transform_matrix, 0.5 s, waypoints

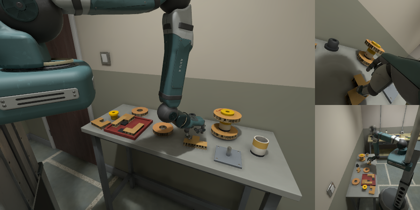R 554 8 48, 31 14 -94, 94 -22 27, 33, tips 15 13 124, 15 79 125, 6 43 74. Base. Camera 113 -414 439, 45 81 -38, 87 -49 -1
matrix: 0.172 0.936 0.307 0.554 0.966 -0.221 0.136 0.008 0.195 0.273 -0.942 0.048; gripper: 0.033; thumb: 0.015 0.013 0.124; index: 0.015 0.079 0.125; middle: 0.006 0.043 0.074
base: 0.000 0.000 0.000

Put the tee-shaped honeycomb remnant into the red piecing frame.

matrix: 0.493 0.738 0.461 0.557 0.583 -0.673 0.455 0.010 0.646 0.044 -0.762 0.047; gripper: 0.027; thumb: 0.015 0.016 0.124; index: 0.015 0.076 0.125
